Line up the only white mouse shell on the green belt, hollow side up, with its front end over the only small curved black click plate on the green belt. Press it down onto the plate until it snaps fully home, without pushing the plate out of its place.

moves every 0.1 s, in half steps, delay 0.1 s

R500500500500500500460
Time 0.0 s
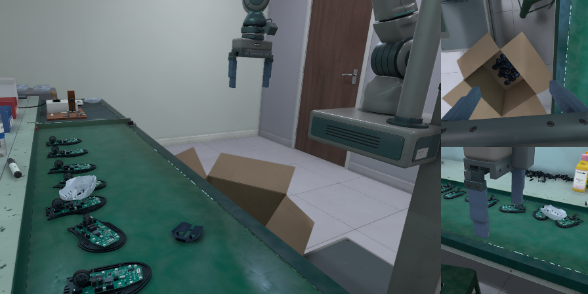C517 R522516465501600500414501450110e591403462

R494502496500500502460
R487506489498502504460
R470516474496506506460
R448524459493508510462
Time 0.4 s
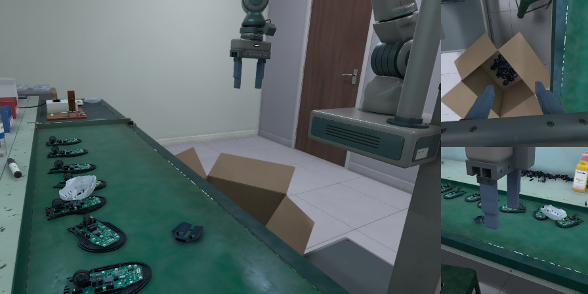C517 R520517463499600499413498451049e591403462

R427534441489510515500
R410542428487514521500
R401546422487516523500
R395548415486516525500
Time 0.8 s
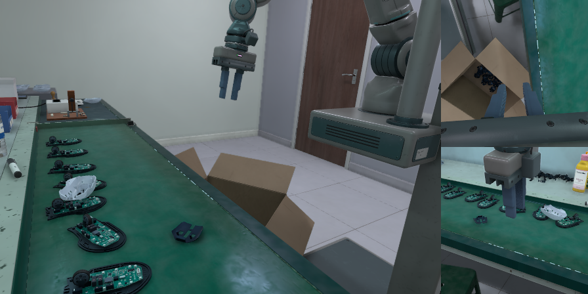C517 R503525450487599492410485459026e581409458

R393548415486516527500
R391548417488516527500
R391548417488516527500
R393550417488516527500
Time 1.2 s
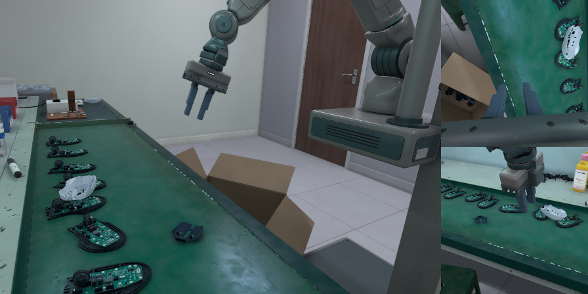C517 R480535433468594487410465472026e567421451

R395550419490518527500
R394550423492516526500
R400548430493514524500
R409546440493512522500
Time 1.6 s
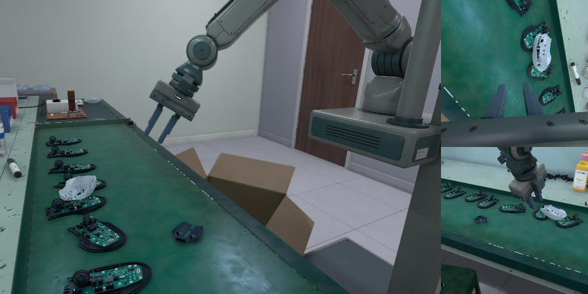C517 R457546416450585486416448485026e556438439

R423546449495510518500
R430546460497508514500
R448540473499506510500
R467528486
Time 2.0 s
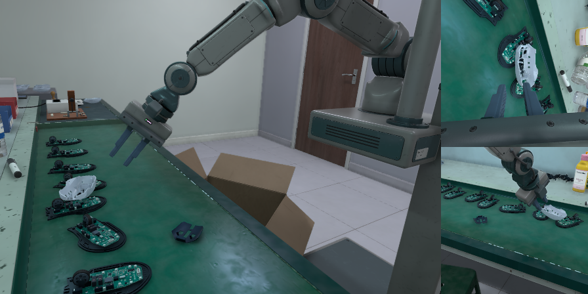C517 R441557406440579488421439492026e549459428

R482514495500500504500
hold
hold
hold
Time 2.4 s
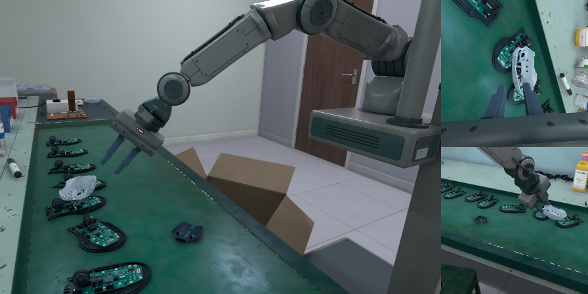C517 R438560405438578488422437493026e548467427

R500500500500500500497
R494506502498500500496
R488514501498500502500
R480526503500502504497
R472532500
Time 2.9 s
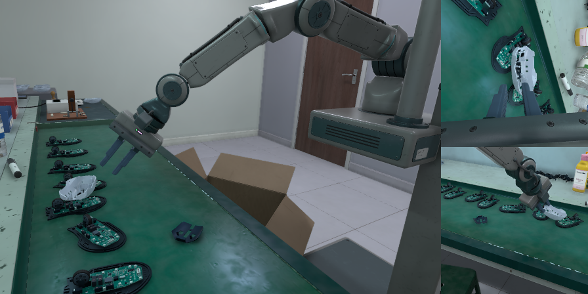C517 R437561406438577487423437493022e547469427

R472534500500500502500
R474530500
R478524499498500502500
R480522499
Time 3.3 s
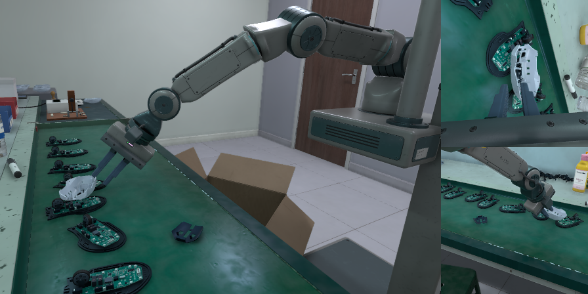C517 R430569405437576488424436494019e544484429

R484518499
R488514497
R494508498
hold
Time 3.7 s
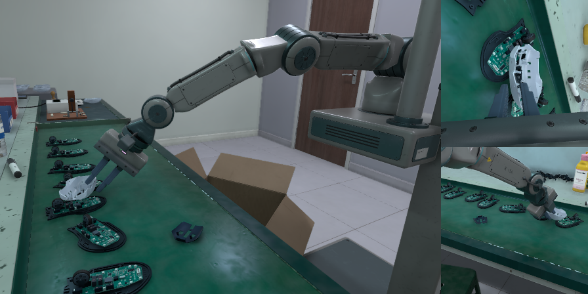C517 R427572405436576487424435494019e543491430

hold
R500498500500500500497
R500498500500500500496
hold
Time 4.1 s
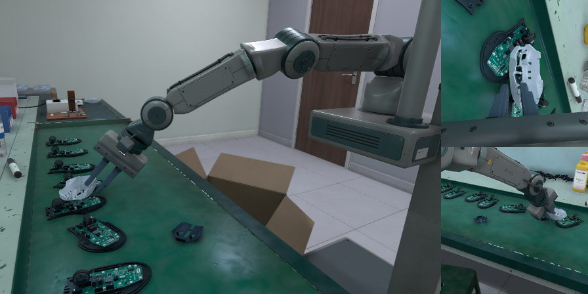C517 R427572405436576487424435494016e543492430

R502500500500500500497
hold
R500500500500500500497
hold
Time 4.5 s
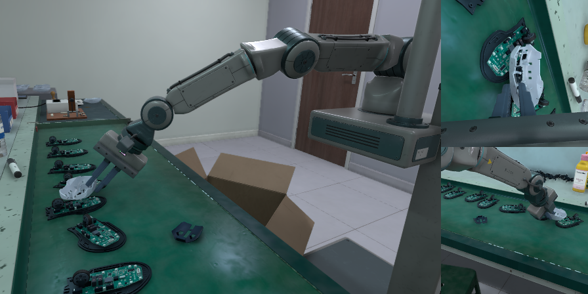C517 R427573405436576487424435494009e543492430

R500500500500500500497
hold
hold
hold
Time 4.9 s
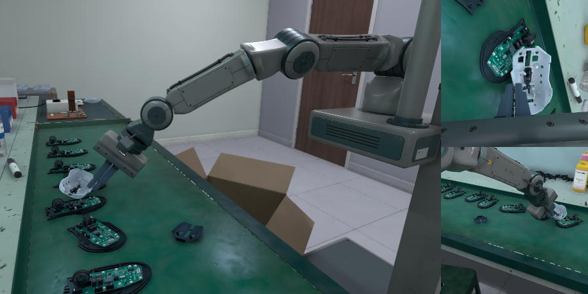C517 R427573405436576487424435494002e543492430

hold
R504490500
R508480502
R520464503
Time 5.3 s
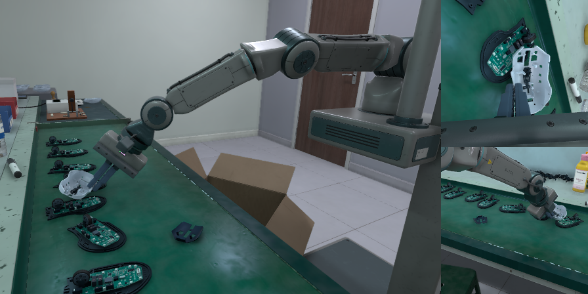C517 R427571405436576487424435494002e543488430

R534456504502500496500
R554458501503502490500
R570468502505504484500
R588484499507506478500
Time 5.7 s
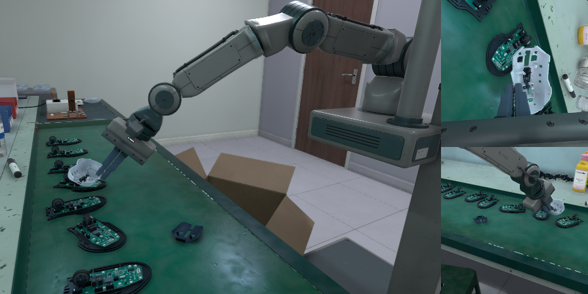C517 R434564406439578488422438494002e546475427

R602496498508508472500
R608502497508510468500
R608502499508510468500
R608502497506510470500
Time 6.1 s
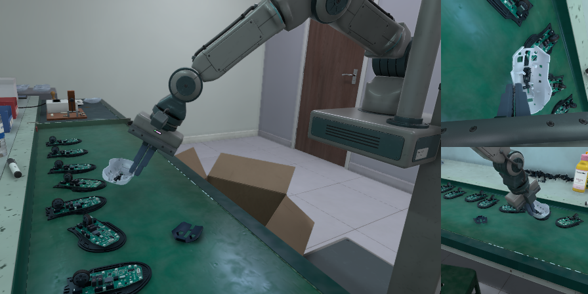C517 R458562405456590496410456496002e556458418

R602502498506510472500
R588504499506508474500
R570508498505506478500
R548516499503506486500
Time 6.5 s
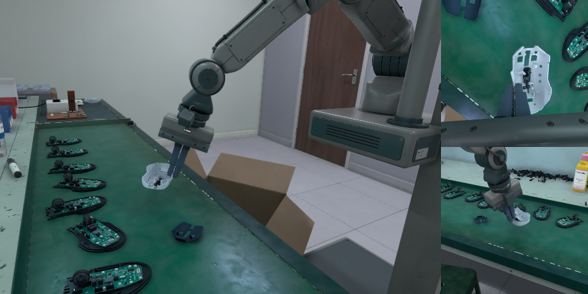C517 R476562404472596501404472500002e562452414

R530524500500504492500
R516528499500502494500
R506528500
R502526500
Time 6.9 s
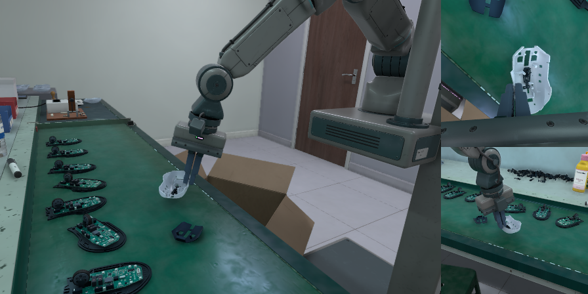C517 R484567404479598503402479503002e563453413

R500520500
R500510500
hold
hold
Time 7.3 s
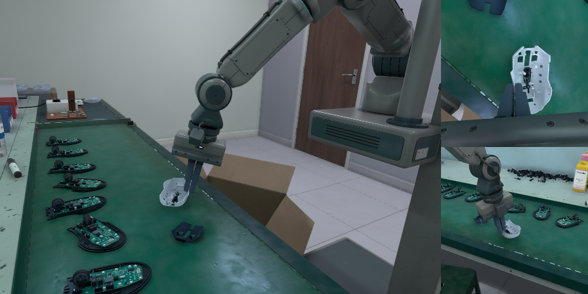C517 R484571404480598503402480503002e562456412

hold
R500500500500500500513
hold
hold
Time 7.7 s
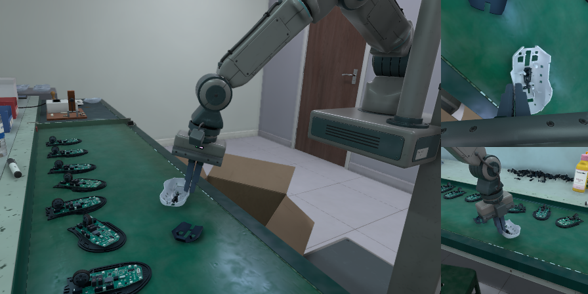C517 R484571404480598503402480503015e562456412

hold
R502494500
R504482500
R502468498494500498540
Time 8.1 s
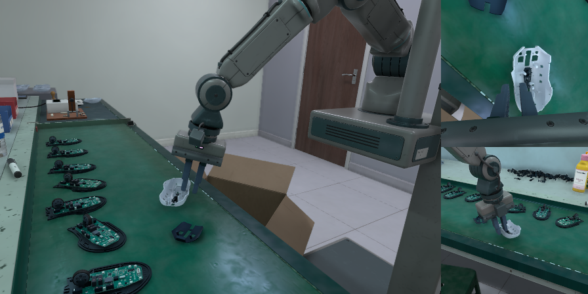C517 R484571404480598503402480503015e562454412

R494460492487502491540
R483468489477504483540
R467486484467502476527
R465500486467502478500
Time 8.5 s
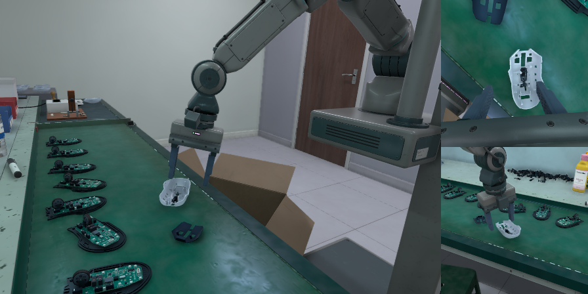C517 R483564402486599494401486506070e559451418

R473502490475502484500
R488500493485500491500
hold
R498500500
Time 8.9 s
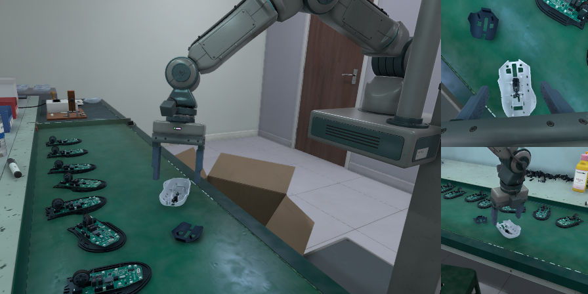C517 R477564400498597475400500508082e549457430

hold
hold
hold
R500510498
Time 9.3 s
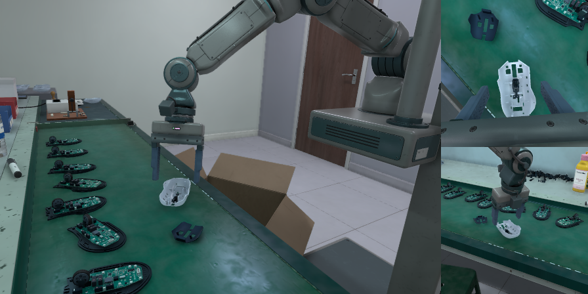C517 R477564399498597475400500508082e549458430

R500520494
R501530490
R499536490
R498534492
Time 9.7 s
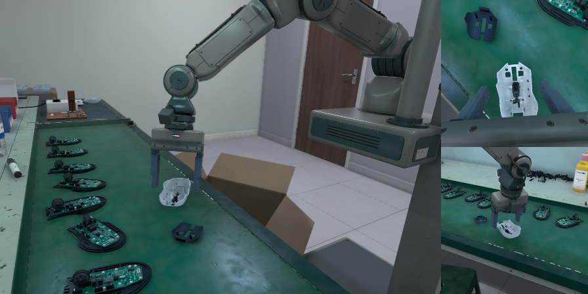C517 R477570398498597475400500508082e548462429

R500526494
R500512496
hold
hold
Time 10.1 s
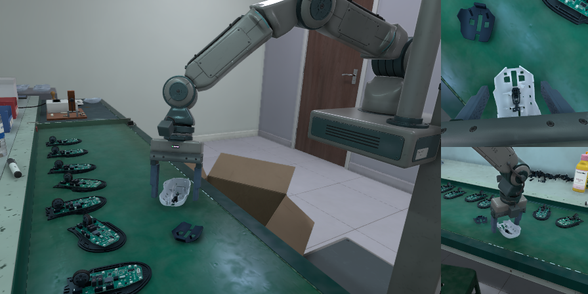C517 R476573397498597475400500508082e547465428

R502500502500500500474
hold
hold
hold
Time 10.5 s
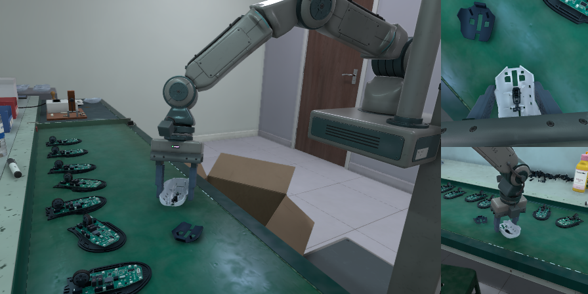C517 R477573397498597475400500508058e547465428

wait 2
R500490500
R500478498
R504458494504502500500
R509444489508506498500
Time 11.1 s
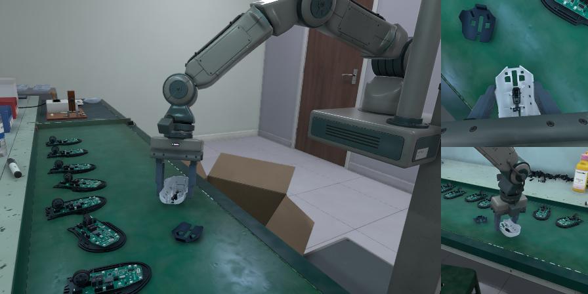C517 R477571397498597475400500508058e548464428

R522444471514512499500
R533456456522518497500
R546478441530522496500
R548494435532524494500
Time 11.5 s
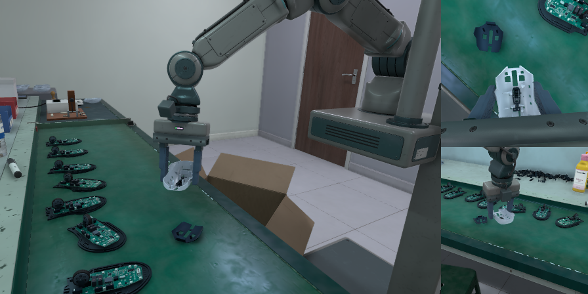C517 R481561391498599485401500516058e555457420

R544508443528520494500
R535512458522516495500
R522516475514510497500
R511516489506506498500
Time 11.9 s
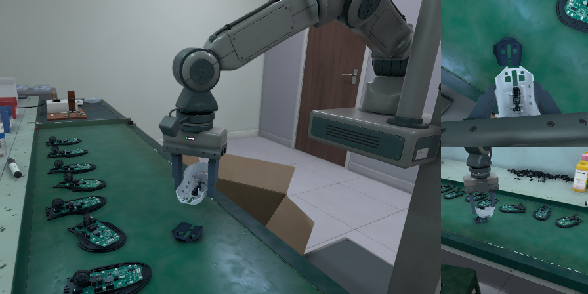C517 R490561379501600506405499531058e563465406

R502512496
R500504500
hold
hold
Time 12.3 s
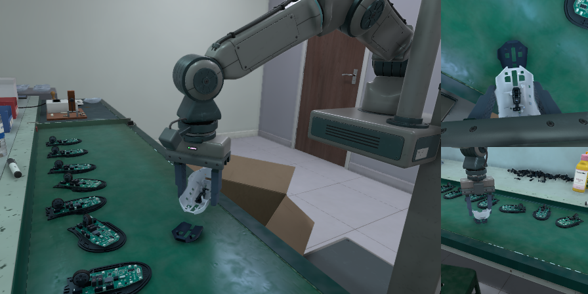C517 R491564378502600509406499533058e563469404

R498502496
R497504488
R491510477
R488514469
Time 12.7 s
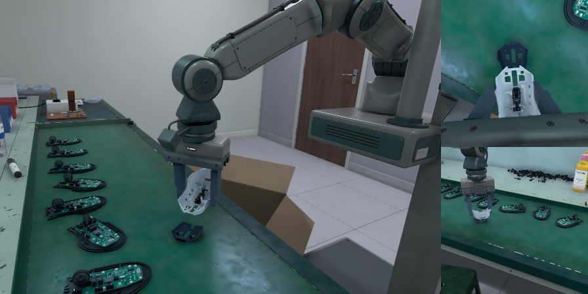C517 R490564377502600509406499533058e563470404

R488516467
R490514471
R495514484
R498514494
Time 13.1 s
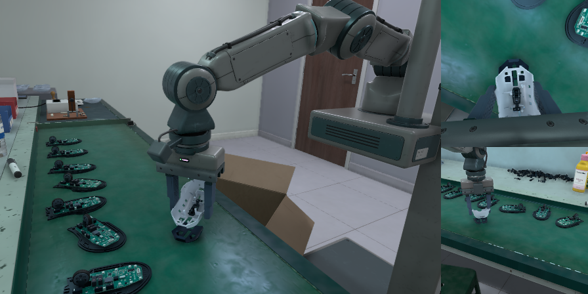C517 R488567370502600509406499533058e560481405

R500514500
R500512504500500500497
R502512504500500500506
R504512504
